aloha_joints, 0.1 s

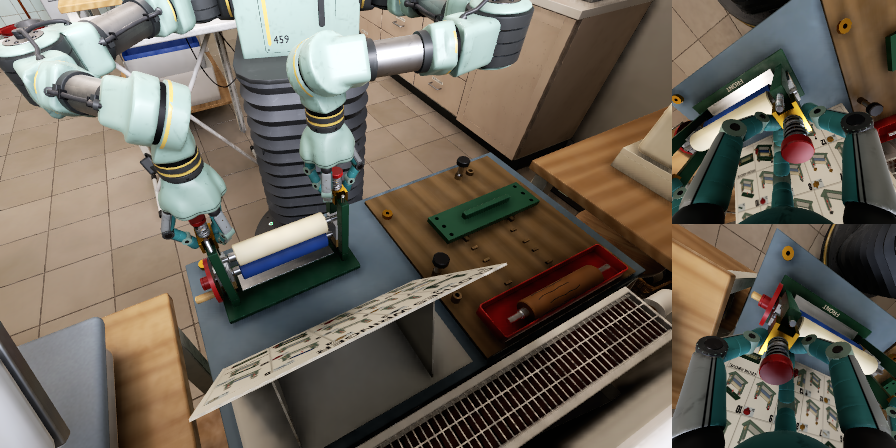R joints 88 34 -85 89 -131 118 86, 543 -194 922, -4 -2 -100, -32 95 -1, 20, tips 0 -28 146, 9 9 142, -8 9 142. L joints 92 16 -92 99 -124 110 157, 466 21 922, -1 3 -100, -33 94 3, 17, tips 0 30 146, 6 -8 143, -5 -8 143. Torso joints 330. Base. Camera 938 -23 1369, -66 7 -75, 13 99 -2
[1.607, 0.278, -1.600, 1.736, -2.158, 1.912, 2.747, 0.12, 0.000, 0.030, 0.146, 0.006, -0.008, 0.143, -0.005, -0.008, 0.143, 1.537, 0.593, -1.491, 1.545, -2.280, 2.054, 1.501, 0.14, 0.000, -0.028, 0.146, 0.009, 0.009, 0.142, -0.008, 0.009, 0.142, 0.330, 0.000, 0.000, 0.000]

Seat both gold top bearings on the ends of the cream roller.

[1.588, 0.276, -1.608, 1.735, -2.171, 1.900, 2.754, 0.01, 0.000, 0.003, 0.134, -0.015, 0.010, 0.124, 0.016, 0.010, 0.124, 1.516, 0.593, -1.491, 1.545, -2.289, 2.037, 1.509, 0.03, 0.000, 0.002, 0.129, 0.012, -0.010, 0.138, -0.011, -0.011, 0.137, 0.330, 0.000, 0.000, 0.000]
